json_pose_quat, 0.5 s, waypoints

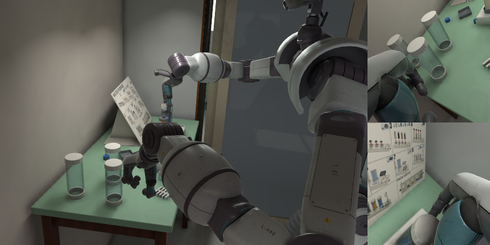R 635 -429 205, 1 1 -100, 38 -92 -1, 36, tips 19 19 153, 21 96 155, 9 56 78. L 562 251 134, 0 0 -100, -85 53 0, 18, tips 24 -31 133, 25 -86 136, 9 -54 93. Base. Camera 315 1028 663, 15 -93 -34, -98 -18 6
{"right": {"position": [0.635, -0.429, 0.205], "rotation": [0.005, -0.981, -0.194, -0.008], "gripper": 0.036, "thumb": [0.019, 0.019, 0.153], "index": [0.021, 0.096, 0.155], "middle": [0.009, 0.056, 0.078]}, "left": {"position": [0.562, 0.251, 0.134], "rotation": [0.000, 0.484, -0.875, 0.000], "gripper": 0.018, "thumb": [0.024, -0.031, 0.133], "index": [0.025, -0.086, 0.136], "middle": [0.009, -0.054, 0.093]}, "base": [0.000, 0.000, 0.000]}

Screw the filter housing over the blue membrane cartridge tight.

{"right": {"position": [0.635, -0.428, 0.205], "rotation": [0.011, -0.792, -0.610, -0.002], "gripper": 0.043, "thumb": [0.019, 0.014, 0.153], "index": [0.021, 0.099, 0.155]}, "left": {"index": [0.025, -0.085, 0.135]}}
